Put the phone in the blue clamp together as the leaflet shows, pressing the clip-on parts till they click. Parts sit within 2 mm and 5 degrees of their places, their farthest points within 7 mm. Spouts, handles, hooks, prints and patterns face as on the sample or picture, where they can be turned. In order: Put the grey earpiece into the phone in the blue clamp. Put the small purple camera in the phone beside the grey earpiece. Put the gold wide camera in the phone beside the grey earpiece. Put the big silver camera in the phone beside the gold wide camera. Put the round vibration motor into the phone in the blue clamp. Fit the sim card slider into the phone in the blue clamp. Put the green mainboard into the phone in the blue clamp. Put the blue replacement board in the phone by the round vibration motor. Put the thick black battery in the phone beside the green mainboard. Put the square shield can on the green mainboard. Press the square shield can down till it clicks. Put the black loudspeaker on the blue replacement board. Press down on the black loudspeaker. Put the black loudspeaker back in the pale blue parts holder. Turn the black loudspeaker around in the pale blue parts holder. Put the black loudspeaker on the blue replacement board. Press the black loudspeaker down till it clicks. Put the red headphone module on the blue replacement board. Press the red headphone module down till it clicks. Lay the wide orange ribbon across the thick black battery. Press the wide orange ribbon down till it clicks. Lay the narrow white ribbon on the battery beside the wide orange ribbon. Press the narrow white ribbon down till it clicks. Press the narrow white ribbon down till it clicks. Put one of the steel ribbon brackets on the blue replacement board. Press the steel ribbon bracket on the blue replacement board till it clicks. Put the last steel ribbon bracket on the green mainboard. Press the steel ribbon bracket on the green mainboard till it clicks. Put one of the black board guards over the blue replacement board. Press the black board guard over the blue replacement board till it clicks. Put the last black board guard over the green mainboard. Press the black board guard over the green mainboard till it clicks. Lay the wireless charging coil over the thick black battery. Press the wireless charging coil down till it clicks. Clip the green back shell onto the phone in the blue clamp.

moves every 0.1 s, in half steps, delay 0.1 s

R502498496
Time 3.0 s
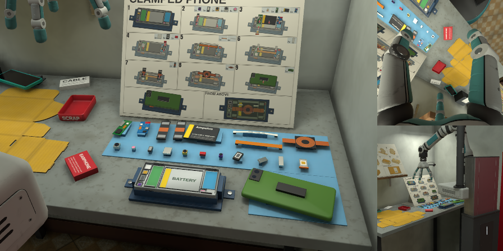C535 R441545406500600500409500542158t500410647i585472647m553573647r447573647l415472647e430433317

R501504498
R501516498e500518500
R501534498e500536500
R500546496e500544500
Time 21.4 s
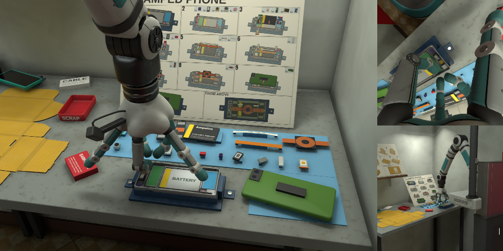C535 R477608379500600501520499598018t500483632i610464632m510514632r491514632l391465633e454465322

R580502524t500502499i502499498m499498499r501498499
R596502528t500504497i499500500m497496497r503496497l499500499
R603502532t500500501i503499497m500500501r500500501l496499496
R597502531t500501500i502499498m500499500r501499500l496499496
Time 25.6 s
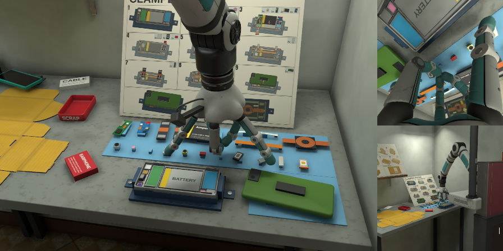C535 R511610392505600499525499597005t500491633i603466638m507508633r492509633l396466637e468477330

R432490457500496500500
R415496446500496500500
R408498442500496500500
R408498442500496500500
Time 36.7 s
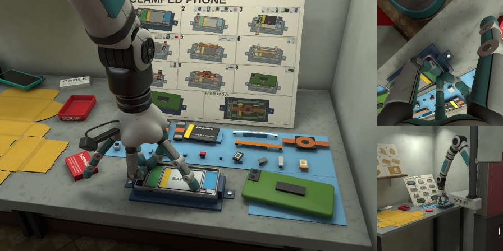C535 R473612377500600500519500598007t500489633i604467636m507510633r493509633l396466636e452465323

Rm501501500
Rt500497500i503499498m501503500r498503500l497499498
Ri506498496m501502500l494498496
Ri507498495m500501500r499501500l494498495
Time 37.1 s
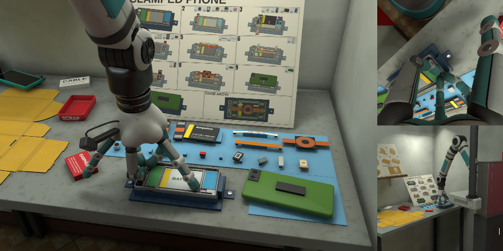C535 R473612377500600500519500598011t500487633i605466635m509511633r492511633l394465635e452465323

Ri505498496l495499496
R501496498502500501500i503499497l496499497
R502492501
R503490506505500498500
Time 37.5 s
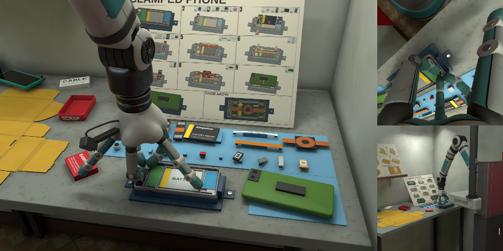C535 R473611377500600501519499598013t500486633i612464630m509512633r491512633l388464630e452465323

R504494514510500498500
R504502514512500499500
R502506508
R502506501503500499500
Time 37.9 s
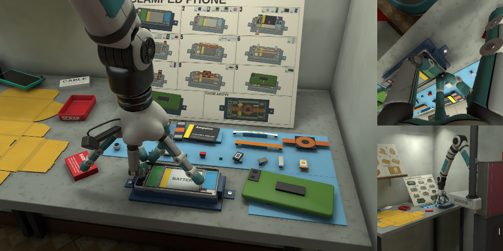C535 R474612380501600507519493598013t500486632i612464630m509512633r491512633l388464630e452465322

hold
R501496498t500499501
R501484498
R498476508497500501500
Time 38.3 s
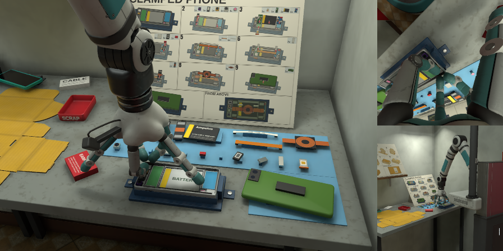C535 R474611380501600507519493598013t500486632i612464630m509512633r491512633l388464630e452465322

R497478523493500501500
R497486535493500501500
R497492535492500502500
R497494523
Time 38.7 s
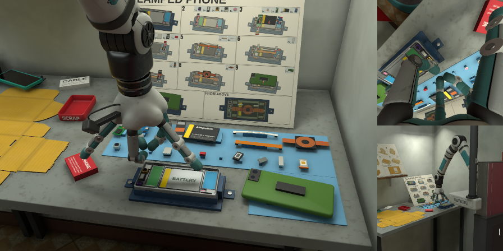C535 R473608386500600501519499598013t500486633i612464630m509512633r491512633l388464630e451466325

R498496508497500501500
hold
hold
hold
hold
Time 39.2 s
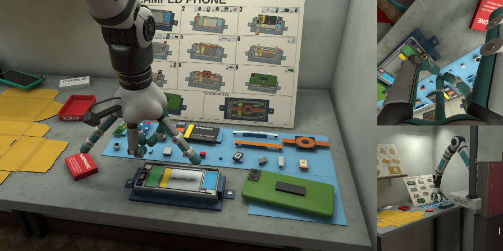C535 R473607388500600500519500598013t500486633i612464630m509512633r491512633l388464630e451467326

R496500503500488500500t500497500m502502500r499502500
R491500509500474500500
R484500514500458500500m501502500
R479498518501444498500r499501500
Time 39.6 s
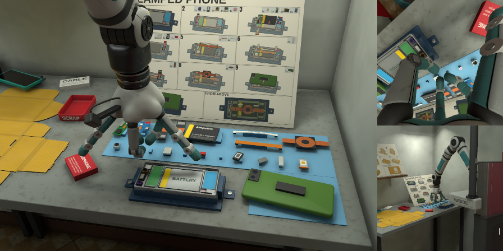C535 R471608390500600500501500600017t500483633i612464630m510513633r491513633l388464630e450467327

R474498523501436498500
R472500523500432500500
R473502522500432500500
R473502522498432499500
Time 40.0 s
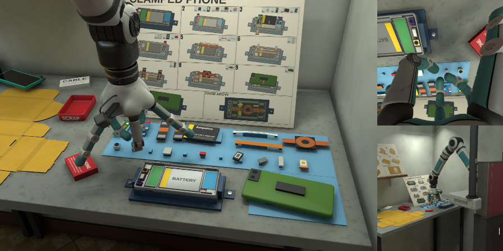C535 R465608394501600500459500591018t500483633i612464630m510514633r490514633l388464630e448468329

R473500522498432499500
R472500523500432500500
R473500522500434500500
R474500523500436500500
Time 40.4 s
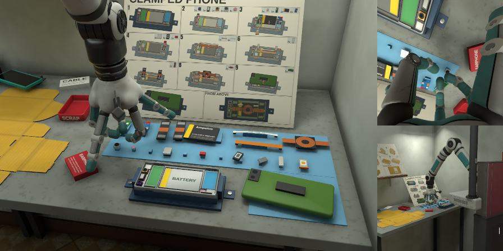C535 R459609400502600499420502560018t500483633i612464630m510514633r490514633l388464630e445470332

R478500520500442500500
R481502515500452500500
R486506509500468500500
R494512503500482500500
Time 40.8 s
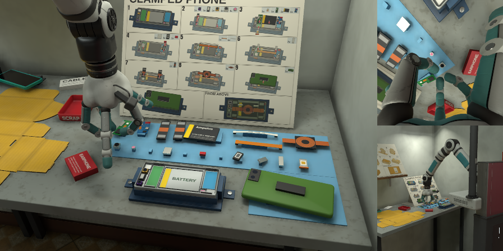C535 R455609404502600500403502524018t500483633i612464630m510514633r490514633l388464630e443472335

R497508501501492498500
hold
R502498496500500500500
R502498496
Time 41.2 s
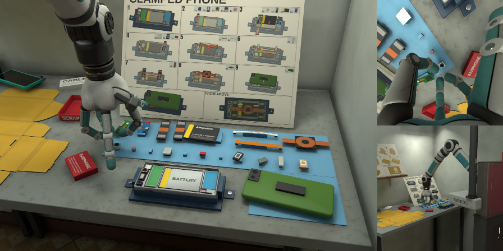C535 R454611405503600500402503518018t500483633i612464630m510514633r490514633l388464630e442474336

hold
hold
R501510494500506500500
R499522488500510500500
R501528489500508500500
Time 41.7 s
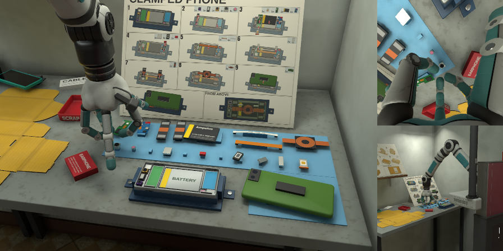C535 R454613404503600499402503521018t500483633i612464630m510514633r490514633l388464630e442475337

R501522494502504501500
R500512496
hold
hold
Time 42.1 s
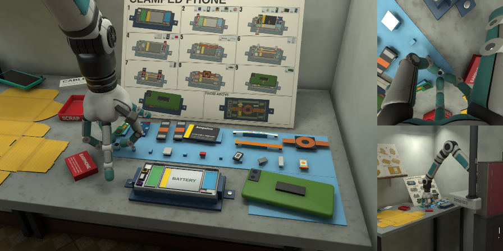C535 R454617403502600500403502524018t500483633i612464630m510514633r490514633l388464630e443476338

hold
Rt500504500m498497500r502497500
Rt500505500m497496500r503496500
Rt500505500m497496500r503496500
Rt500501499m499499499r501499499
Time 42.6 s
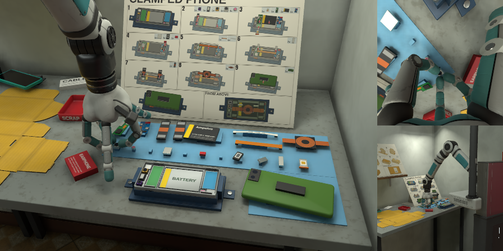C535 R454617403502600500403502524010t500487633i612464630m508511633r492511633l388464630e443476338

Rt500502498i497501503m499498498r501498498l501500501
Ri495502505r502498498l502501502
Ri495502505m499498499l503501502
Ri497501502l503501502
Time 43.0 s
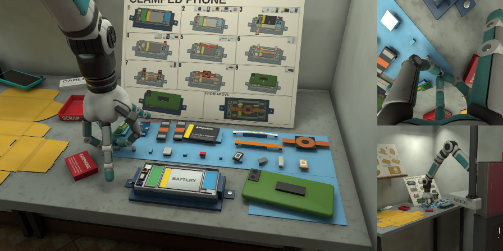C535 R454617403502600500403502524010t500487632i610465632m508511632r492511633l390464632e443476338

hold
Rl504501503
hold
R502496496
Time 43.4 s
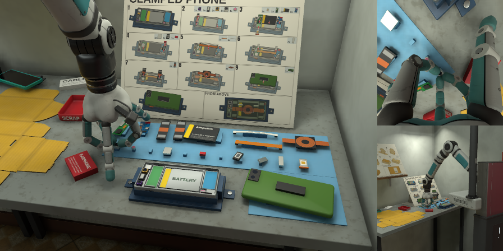C535 R454617403502600500403502524010t500487632i604467637m508511633r492511633l394466635e443476338

R502492496
R501482498
R501466498
R506458492
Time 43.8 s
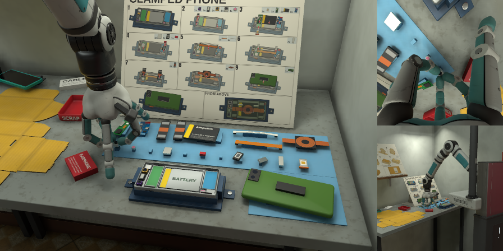C535 R454614403502600500403502524010t500487632i603467637m508511633r492511633l396466636e443475337

R515462481
R530474464500498500500
R547488446
R560496434500496500500
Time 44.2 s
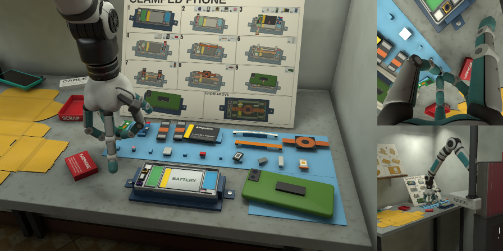C535 R458608398502600500403502523010t500487632i603467637m508511633r492511633l396466636e443470332

R563500429
R555500434498496499500
R544498447
R530504464
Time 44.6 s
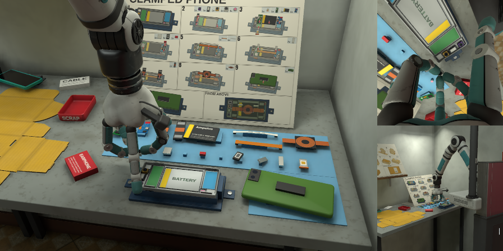C535 R470608384502600499402502520010t500487632i603467637m508511633r492511633l396466636e449466325

R518516480
R507520490500498500500
R502516496
R502510496
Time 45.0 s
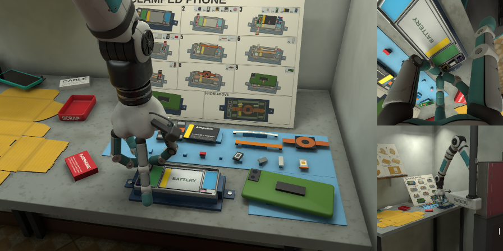C535 R474612380502600499402502519010t500487632i603467637m508511633r492511633l396466636e452466325

hold
R501500498
hold
hold
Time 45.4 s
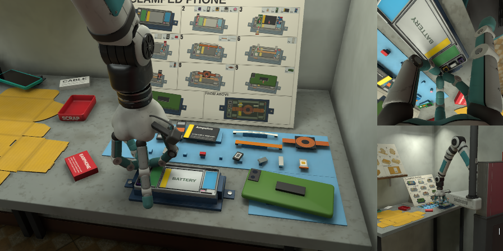C535 R474612380502600499402502519010t500487632i603467637m508511633r492511633l396466636e452466325

hold
Rt500501499i502499498m499499499r501499499
Rt500501500i501500500m500499500r500499500
Rt500499500m500501500r500501500
Rm501501500r499501500
Rt500498500m501502500r499502500
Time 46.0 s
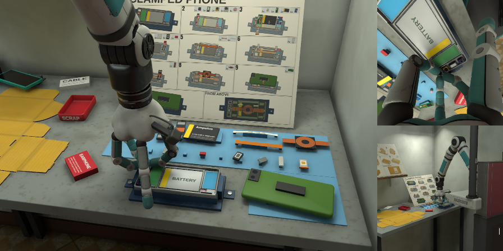C535 R474612380502600499402502519011t500487633i603467638m508511633r492510633l396466636e452467325

Rt500498500
hold
Rm501501500r499501500
R499494497
R498488499502500501500
